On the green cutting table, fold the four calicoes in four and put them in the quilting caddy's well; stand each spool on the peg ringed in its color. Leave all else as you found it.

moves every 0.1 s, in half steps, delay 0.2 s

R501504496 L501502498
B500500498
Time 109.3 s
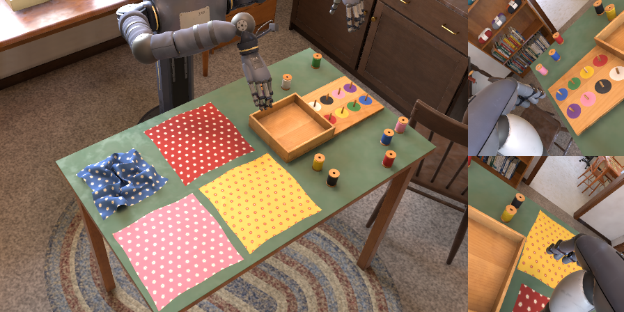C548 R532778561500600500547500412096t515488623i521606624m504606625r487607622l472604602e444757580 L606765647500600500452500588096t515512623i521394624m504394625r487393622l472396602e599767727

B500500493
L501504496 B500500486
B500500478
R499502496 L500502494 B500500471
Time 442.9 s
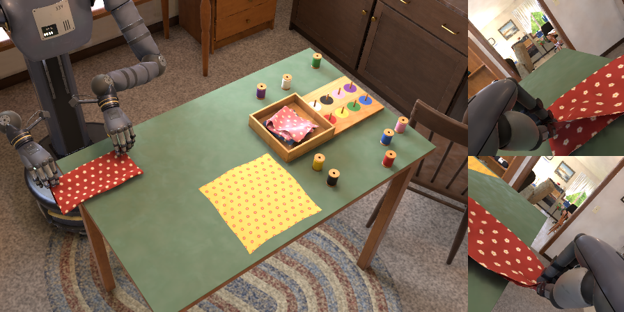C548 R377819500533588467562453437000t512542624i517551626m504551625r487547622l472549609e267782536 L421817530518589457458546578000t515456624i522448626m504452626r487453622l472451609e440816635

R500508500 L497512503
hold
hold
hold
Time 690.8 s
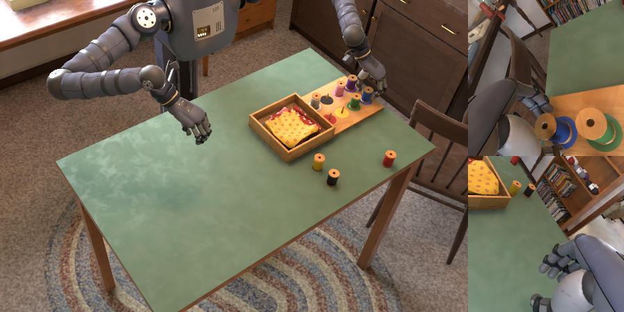C548 R483784521508600497594491466029t515525624i521569625m504569625r487570621l473572610e384766548 L634812607500600501411499546044t514483624i524424625m506424625r490458559l478458554e606764699

L500492500l500500502
L500482500r500500502
L500472500r500500501
L500472500l501501501
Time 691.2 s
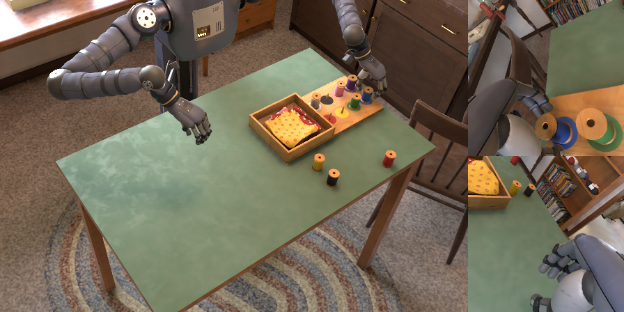C548 R483784521508600497594491466029t515525624i521569625m504569625r487570621l473572610e384766548 L634811607500600501411499546046t514484624i524423625m506423625r490460565l478460558e606764699

L498484499
hold
L500502500
hold
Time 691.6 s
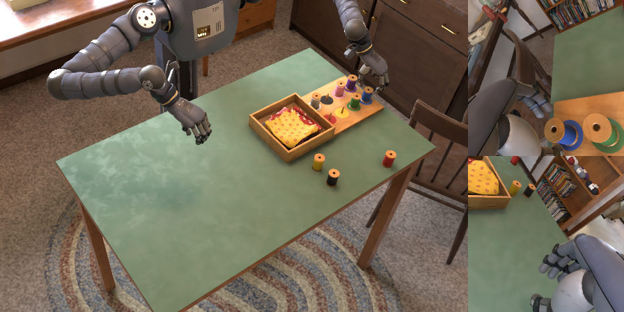C548 R483784521508600497594491466029t515525624i521569625m504569625r487570621l473572610e384766548 L634806607500600501411500546046t514484624i524423625m506423625r490460566l479461560e606763699

L501498498t501503500i500497500m500497500
L502488494500502500500
L503476484e505494485
L503468465498504499500t500501500e509496467
L505468449e512502447
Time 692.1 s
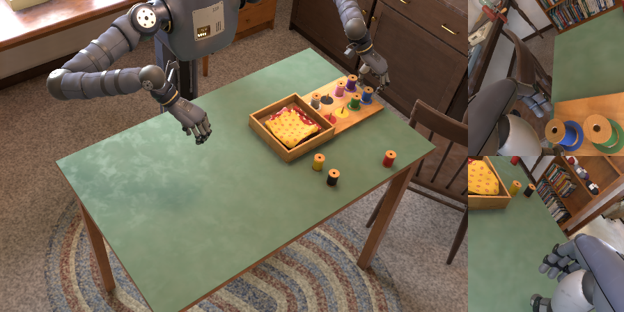C548 R483784521508600497594491466029t515525624i521569625m504569625r487570621l473572610e384766548 L634805606500600501411499546050t515486624i524421626m506421626r490460566l479461560e606763699

L505474436500502500500e512508434
L506480432500502500500
L506486432500504500500
L506488432
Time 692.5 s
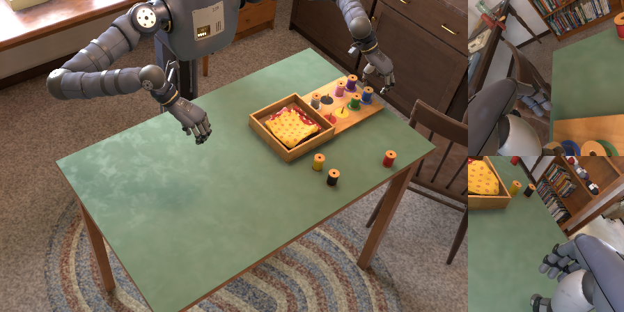C548 R483784521508600497594491466029t515525624i521569625m504569625r487570621l473572610e384765548 L635798596500600500412500548052t515487624i524420625m506420626r490460566l479461560e609763689

L507492430500502500500
L507494430500502500500
L507498430499504497500
L505500430
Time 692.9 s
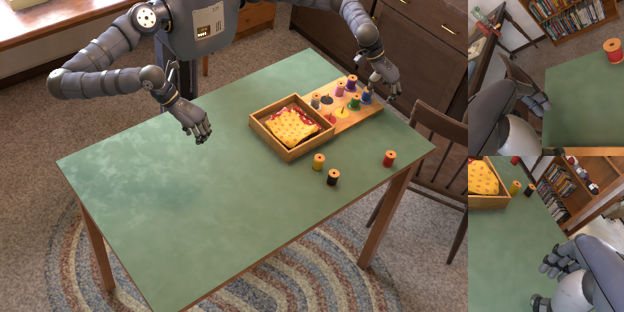C548 R483784521508600497594491466029t515525624i521569625m504569625r487570621l473572610e384765548 L637795584499600500413499550052t515487624i524420625m506420626r490460566l479461560e610765673

L507502430498502499500
L507502430500502500500
L506506432500504500500e485486433
L505508430
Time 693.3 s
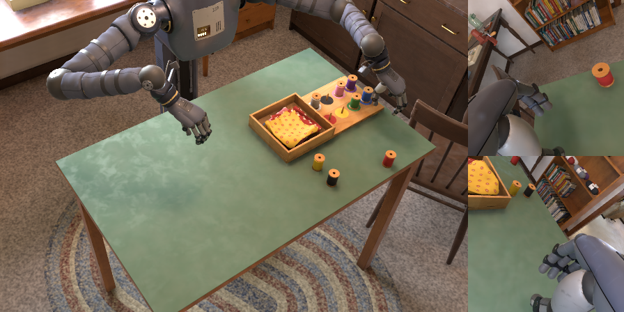C548 R483784521508600497594491466029t515525624i521569625m504569625r487570621l473572610e384765548 L639794567499600500414500552052t515487624i524420625m506420626r490460566l479461560e608765658

L507508430499502497500
L505512430499502497500
L506516432498502499500
L506524434498502499500
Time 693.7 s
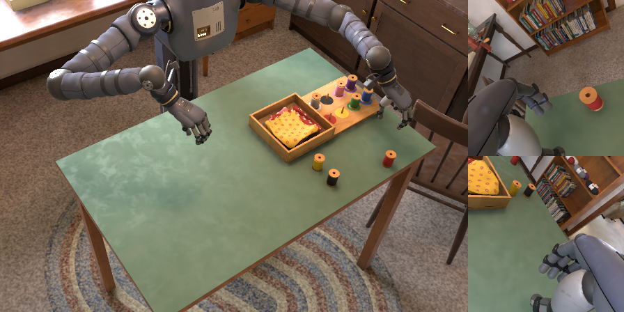C548 R483784521508600497594491466029t515525624i521569625m504569625r487570621l473572610e384766548 L640795552499600500416499554052t515487624i524420625m506420626r490460566l479461560e603763643

L506532439
L505536449
L502534469
L503526486
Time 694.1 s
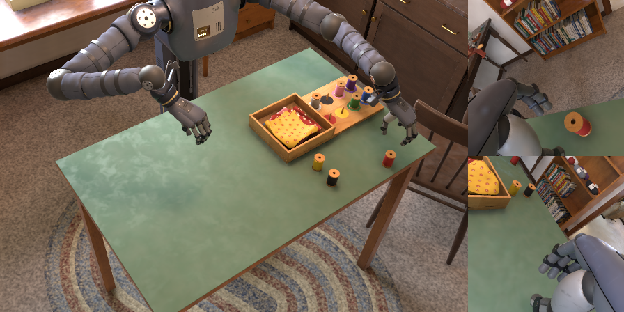C548 R483784521508600497594491466029t515525624i521569625m504569625r487570621l473572610e384766548 L641800538499600500416499555052t515487624i524420625m506420626r490460566l479461560e595762627

L503516497
hold
L500502500500502500500
hold
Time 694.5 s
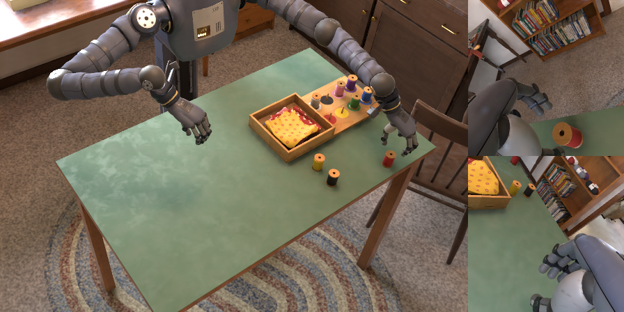C548 R483784521508600497594491466029t515525624i521569625m504569625r487570621l473572610e384766548 L642805533500600500416500555052t515487624i524420625m506420626r490460566l479461560e590762622

hold
L500510500
L499520502501498498500
L499526502
